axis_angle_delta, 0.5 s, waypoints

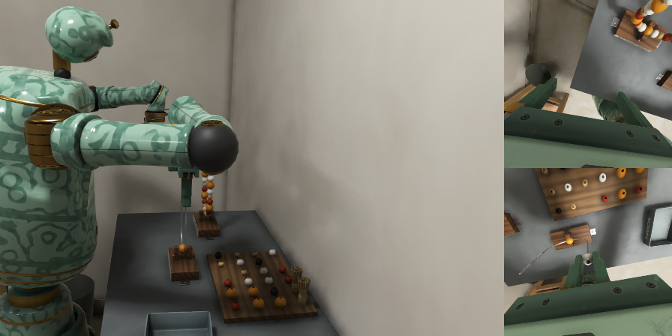R 363 -128 215, 0 0 -100, -13 -99 0, 19. L 360 333 215, 0 -1 -100, 1 -100 1, 110. Base. Camera 123 -1173 583, 35 90 -25, 94 -35 6

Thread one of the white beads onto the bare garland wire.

right position: 0.0 0.0 -4.6; gripper: 0.0
left position: 0.0 0.0 0.0
base: 0.0 0.0 0.0
